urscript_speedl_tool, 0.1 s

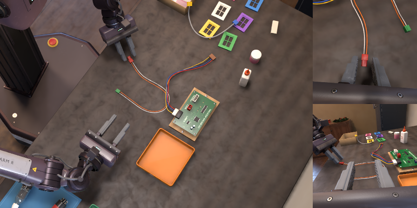R -96 1434 489, 55 12 83, 83 7 -56, 36. L -80 1536 763, 30 81 -50, -86 0 -51, 25. Camera 1561, 1 93 36, 100 -1 0

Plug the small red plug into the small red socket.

speedl(in_tool([0.000, 0.000, 0.000, 0.00, 0.00, 0.00]), a=5) # right
rq_move(172) # right
speedl(in_tool([-0.018, 0.000, 0.017, 0.00, 0.00, 0.00]), a=5) # left
rq_move(197) # left
